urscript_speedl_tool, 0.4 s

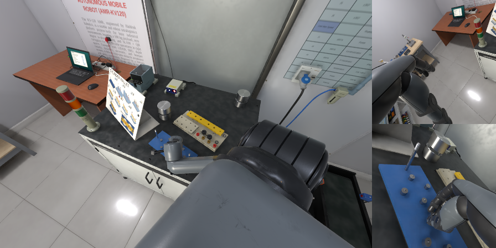R -65 711 393, -1 100 2, 7 -2 100, 5, tips 16 36 123, 24 57 125, 6 57 124, -14 43 56. L -544 120 -104, 0 100 0, 73 0 -68, 96, tips 17 13 122, 29 -106 123, 6 -107 125, -18 -107 121. Base. Head -47 51. Camera 755, 0 78 63, 100 0 0

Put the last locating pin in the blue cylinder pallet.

speedl(in_tool([0.001, -0.001, 0.007, 0.00, 0.00, 0.00]), a=5) # right
rq_move(255) # right
set_thumb([0.000, 0.000, 0.000]) # right
set_index([0.000, 0.000, 0.000]) # right
set_middle([0.000, 0.000, 0.000]) # right
set_ring([0.000, 0.000, 0.000]) # right
speedl(in_tool([0.000, 0.000, 0.000, 0.00, 0.00, 0.00]), a=5) # left
rq_move(0) # left
set_thumb([0.000, 0.000, 0.000]) # left
set_index([0.000, 0.000, 0.000]) # left
set_middle([0.000, 0.000, 0.000]) # left
set_ring([0.000, 0.000, 0.000]) # left
set_base([0.000, 0.000, 0.000])
set_head([0.00, 0.00])
